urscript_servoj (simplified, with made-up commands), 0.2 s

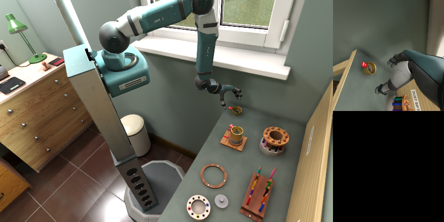R joints 18 71 114 -57 -28, 533 -156 118, 20 -36 -91, 98 7 18, 78, tips 15 1 125, 21 93 126, 4 94 125. Torso joints 980. Base. Camera -44 -743 850, 23 69 -69, 89 -44 -13
servoj([0.3134, 1.2414, 1.9928, -0.9949, -0.4835])
rq_move(48)
set_thumb([0.015, 0.001, 0.125])
set_index([0.021, 0.093, 0.126])
set_middle([0.004, 0.094, 0.125])
set_torso([0.980])
set_base([0.000, 0.000, 0.0000])

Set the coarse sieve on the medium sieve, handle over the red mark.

servoj([0.2660, 1.3194, 1.8953, -0.9988, -0.6025])
rq_move(47)
set_thumb([0.015, 0.000, 0.125])
set_index([0.021, 0.094, 0.126])
set_base([0.000, 0.000, 0.0004])
